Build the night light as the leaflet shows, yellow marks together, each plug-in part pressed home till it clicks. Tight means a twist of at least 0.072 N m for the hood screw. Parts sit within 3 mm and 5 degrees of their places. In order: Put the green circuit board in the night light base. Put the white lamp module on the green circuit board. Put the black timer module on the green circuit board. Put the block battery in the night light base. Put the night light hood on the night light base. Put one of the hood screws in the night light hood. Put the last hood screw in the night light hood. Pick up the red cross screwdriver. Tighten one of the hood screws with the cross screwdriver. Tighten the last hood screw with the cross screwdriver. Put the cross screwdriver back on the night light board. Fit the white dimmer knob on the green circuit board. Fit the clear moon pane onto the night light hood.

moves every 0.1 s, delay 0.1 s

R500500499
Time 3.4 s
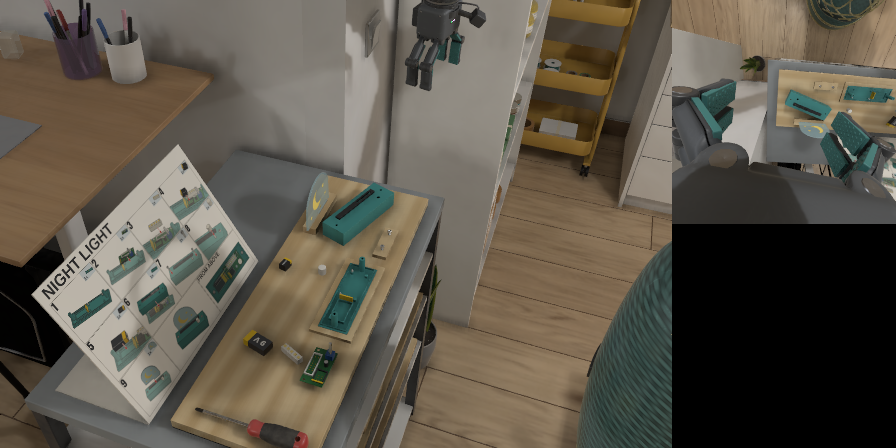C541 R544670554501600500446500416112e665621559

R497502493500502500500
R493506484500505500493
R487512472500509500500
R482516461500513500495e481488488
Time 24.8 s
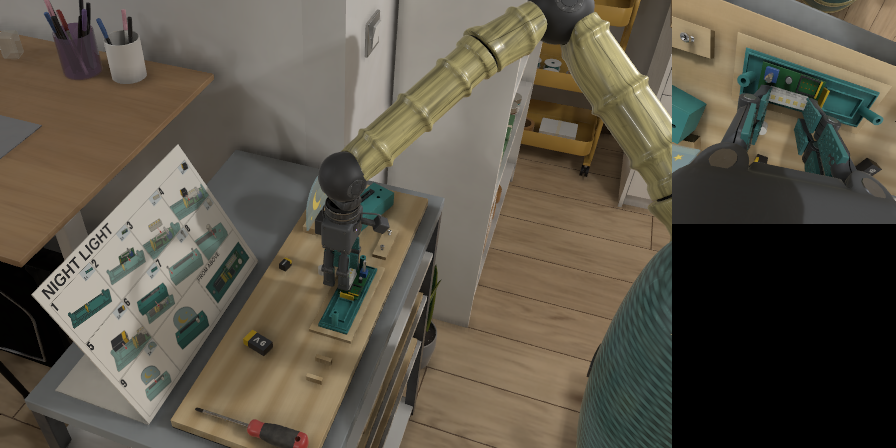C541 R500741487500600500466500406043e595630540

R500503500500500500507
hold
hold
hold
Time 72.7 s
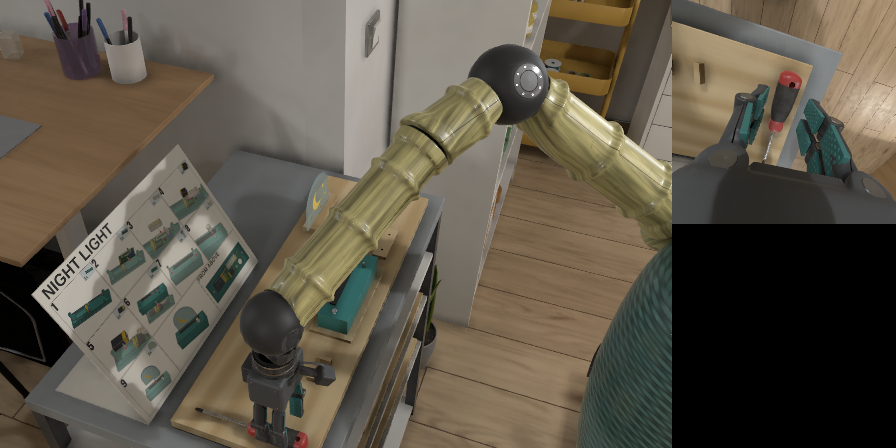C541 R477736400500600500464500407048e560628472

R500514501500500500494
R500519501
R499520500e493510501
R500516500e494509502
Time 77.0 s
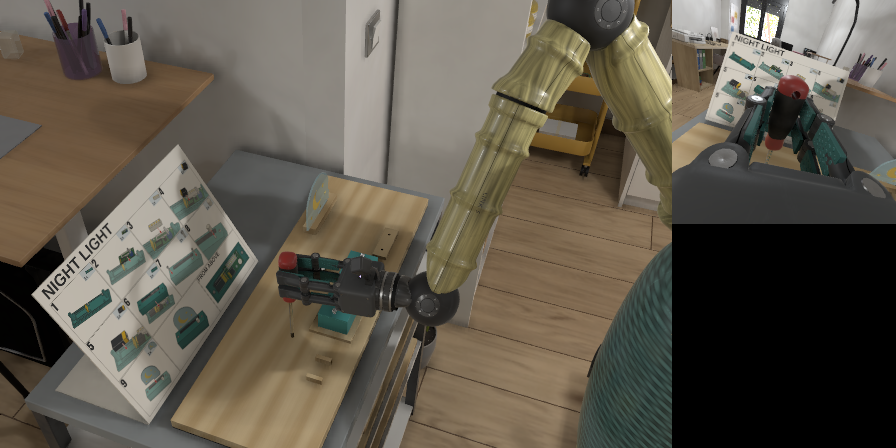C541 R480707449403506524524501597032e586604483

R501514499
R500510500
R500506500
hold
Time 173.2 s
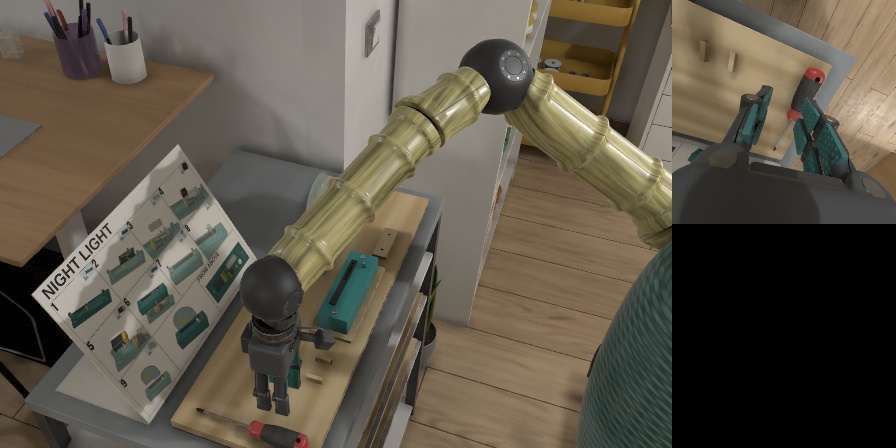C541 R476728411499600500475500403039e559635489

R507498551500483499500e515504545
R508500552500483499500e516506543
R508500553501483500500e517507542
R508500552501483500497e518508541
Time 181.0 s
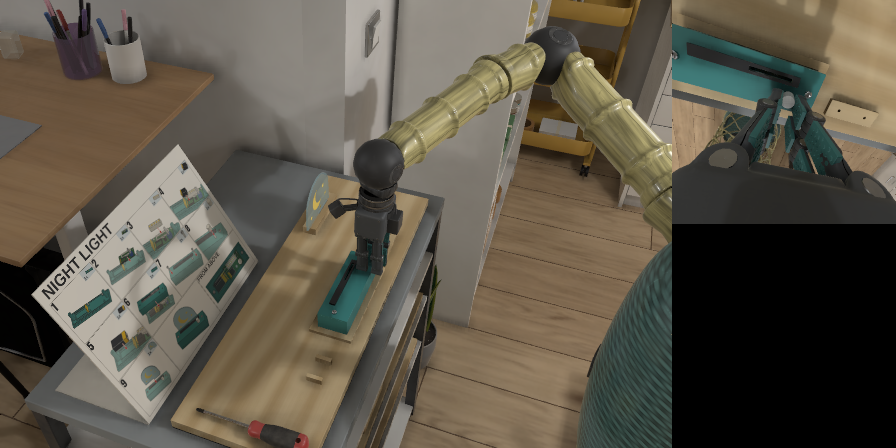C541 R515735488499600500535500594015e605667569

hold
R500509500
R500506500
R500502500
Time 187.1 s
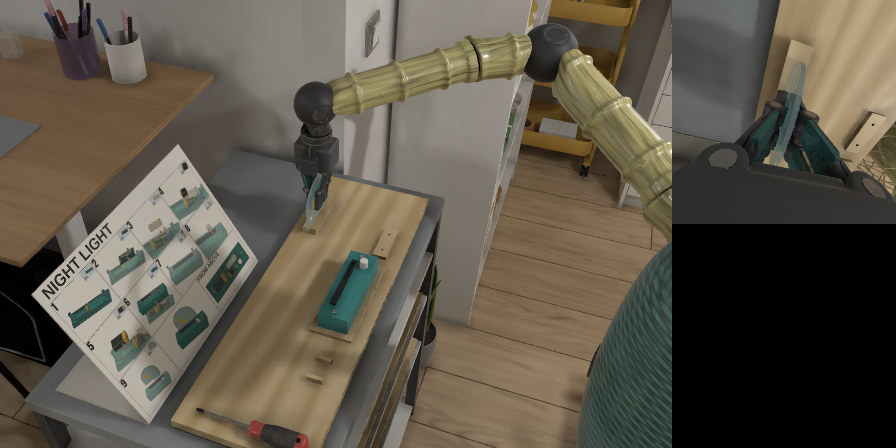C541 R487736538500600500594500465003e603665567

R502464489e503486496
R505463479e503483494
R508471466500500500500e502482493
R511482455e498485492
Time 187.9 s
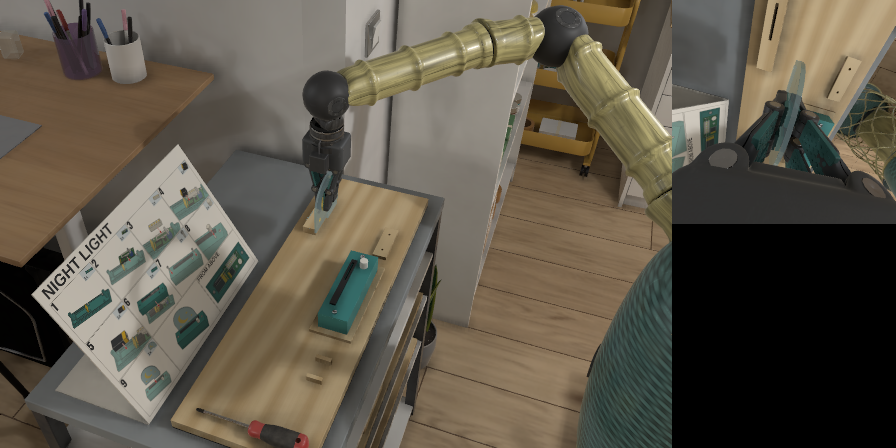C541 R493718513500600500594501465003e603653562

R512501448e489491488
R512502449e488491487
R511505454e488494488
R509508461e488497490
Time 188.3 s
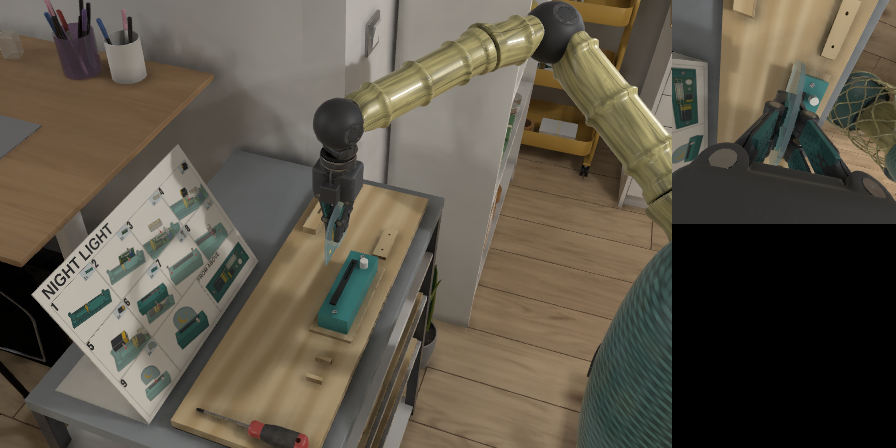C541 R498718491500600500594500465003e599648557

R506511475
R502511489
R501507497
hold
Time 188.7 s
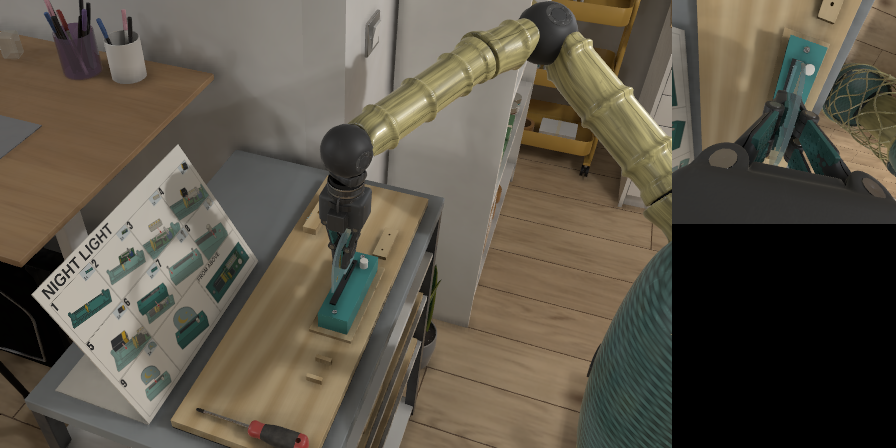C541 R501722479500600500594500465003e595648554

hold
hold
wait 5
R500501500
R500503500
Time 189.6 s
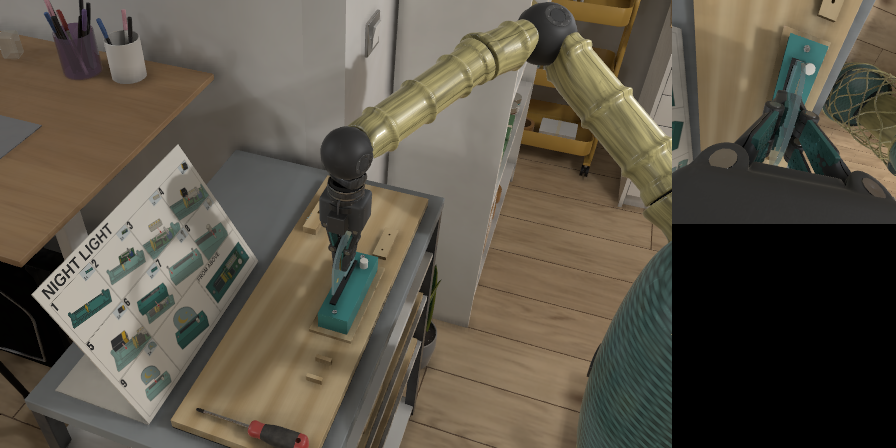C541 R501723479500600500594500465003e595648554

R500504499
R500505499
R500506500
R500506500
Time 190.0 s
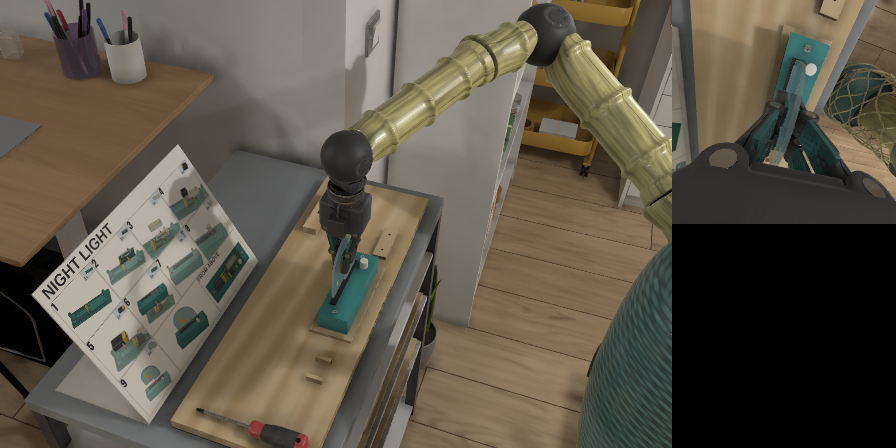C541 R501725479500600500594500465003e595648554

hold
hold
hold
hold
R500502500
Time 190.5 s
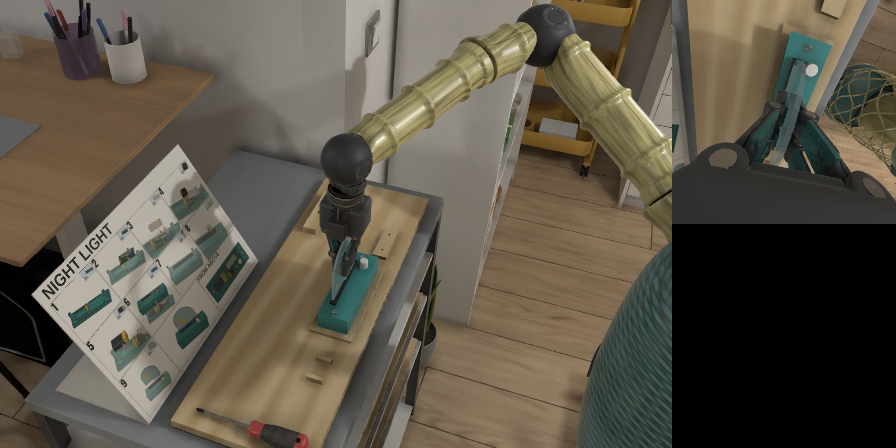C541 R501726479500600500594500465003e594649554

R500505500
R500506500
R500506500
R500509500e498507502
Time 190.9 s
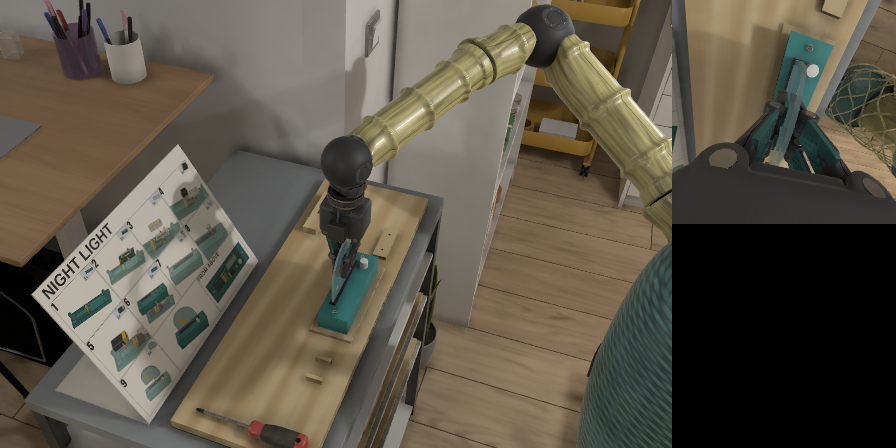C541 R501728479500600500594500465003e594649554

R500511500
R500511500
R500510500
R500506500
R500503500
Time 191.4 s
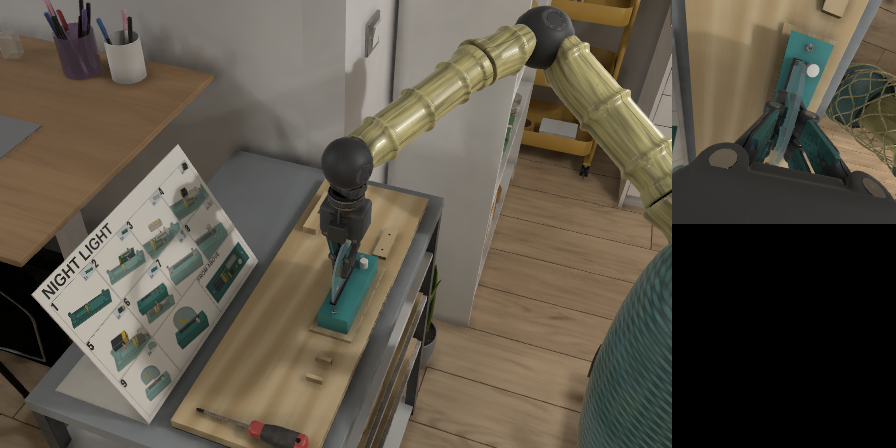C541 R501728479499600500594501465003e594650554

R500499500
R500497500
R500496500
hold
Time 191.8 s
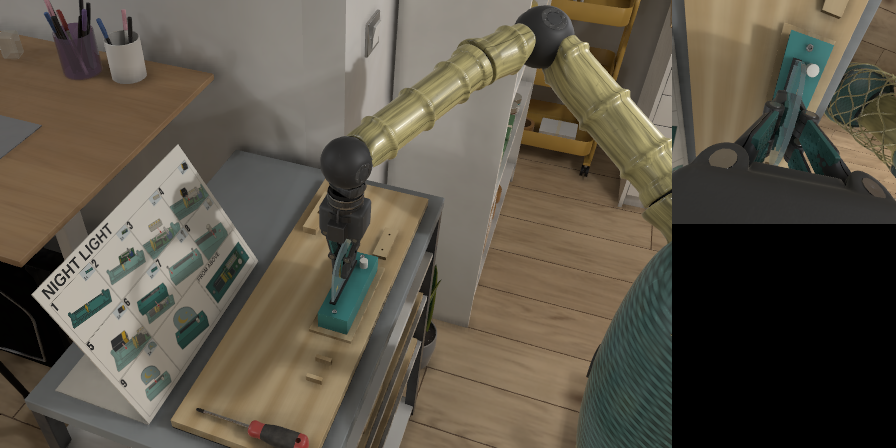C541 R501728479500600500594500465003e594649554

hold
hold
R500501500
R500502500500499500514
R500502499
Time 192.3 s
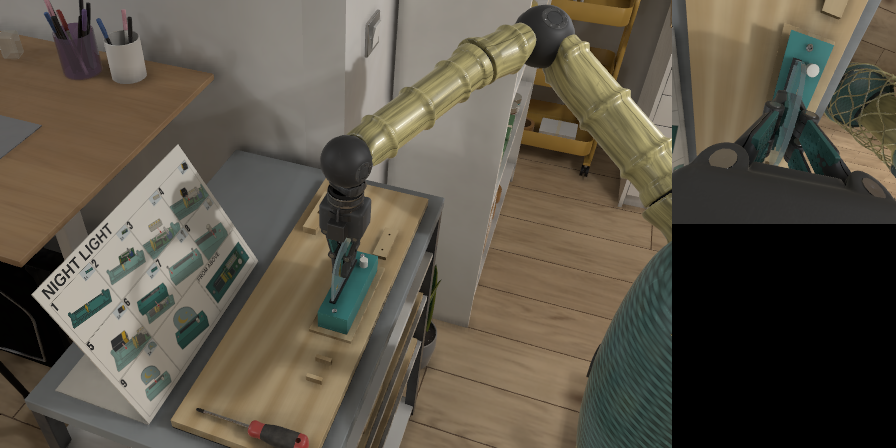C541 R501728479500600500594500465003e594649554

hold
hold
hold
hold
R501488500500500500504e502497500
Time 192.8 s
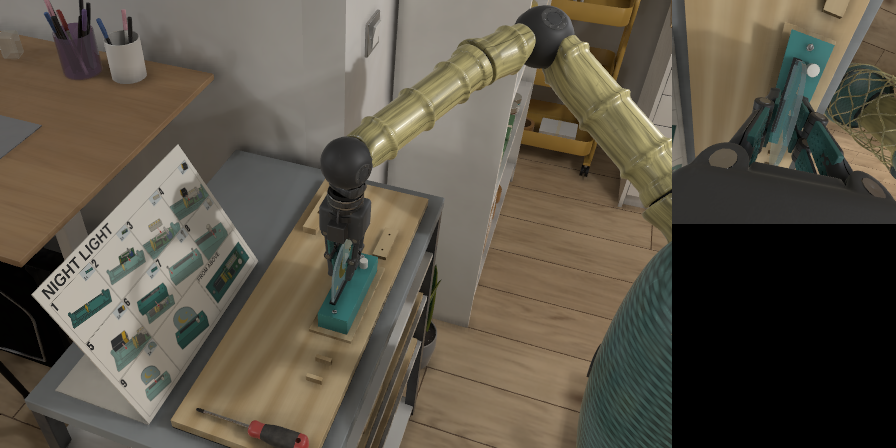C541 R501728479500600500594500466020e594649554

R501474500500500500510e505491499
R500461500e507485496
R501454499500501500505e508482494
R505451497e511480494
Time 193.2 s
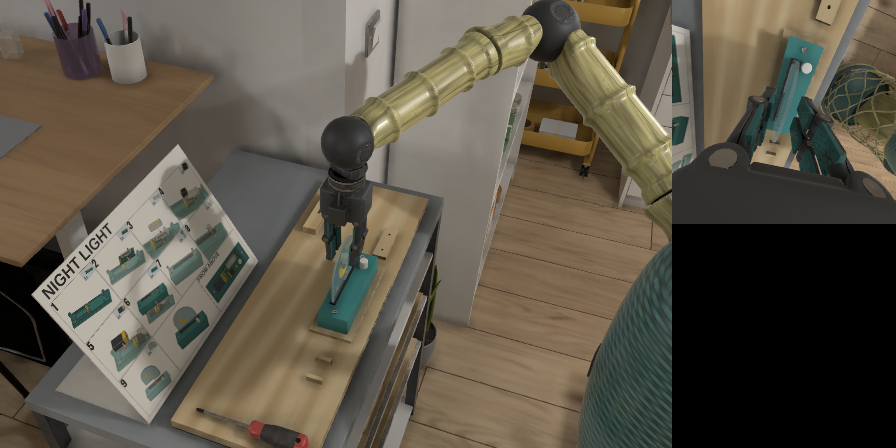C541 R501716479500600500594500466033e596646553

R512453495e513480495
R521462492e516482497
R526474490e517485500
R522485491e512491501
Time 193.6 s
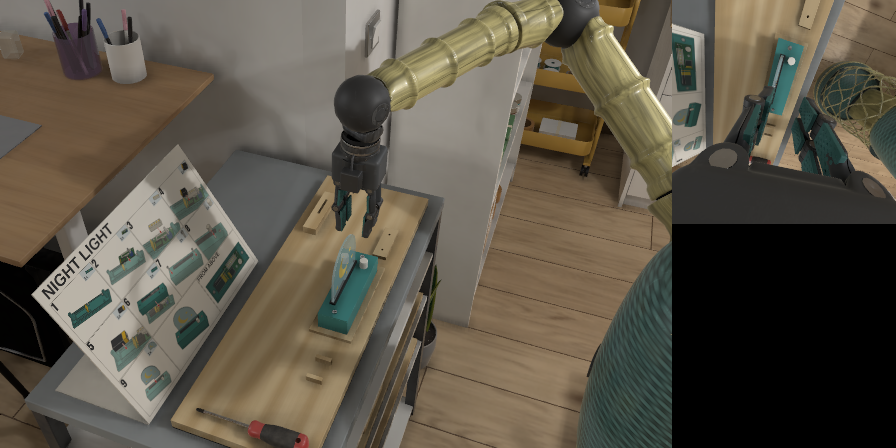C541 R508697477499600500594500465035e602637552

R513491495
R506497497
hold
hold
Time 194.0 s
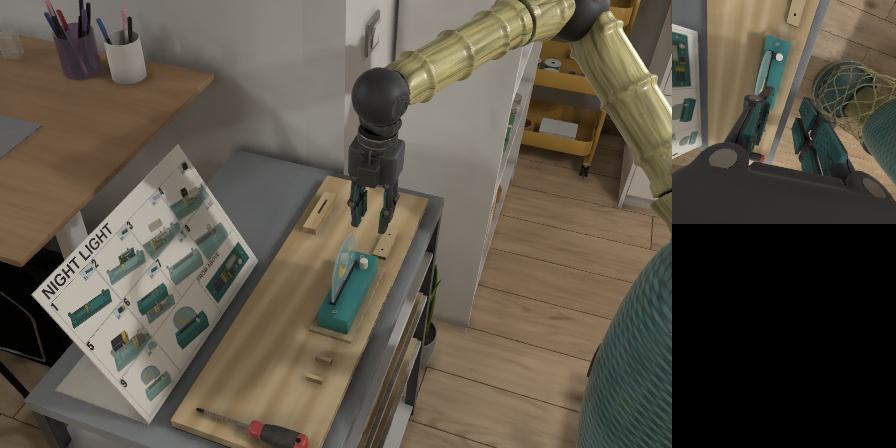C541 R513694475500600500594500465035e606634552

hold
hold
hold
hold
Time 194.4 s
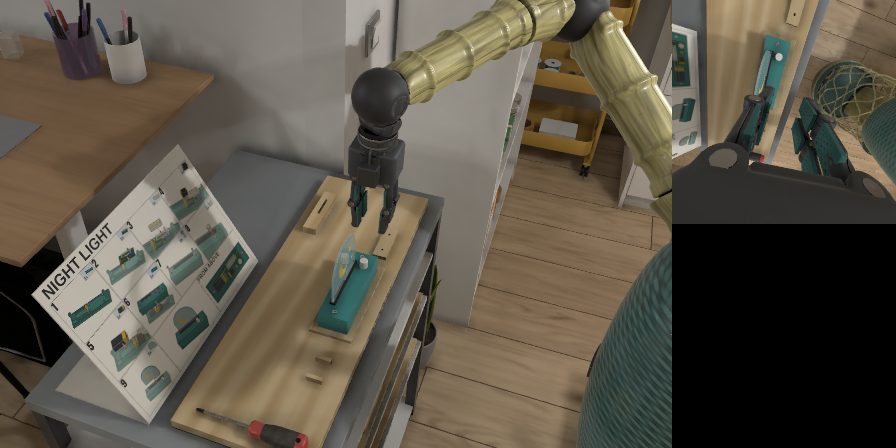C541 R513694475500600500594500465035e606634552

hold
hold
hold
hold
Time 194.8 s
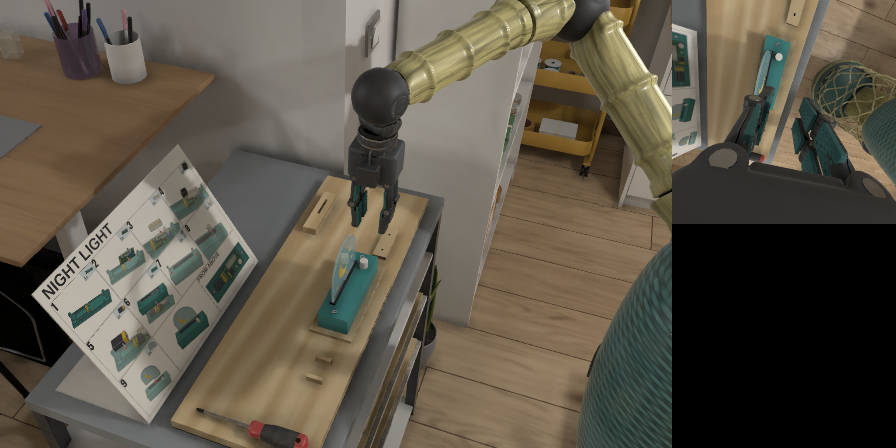C541 R513694475500600500594500465035e606635552

done
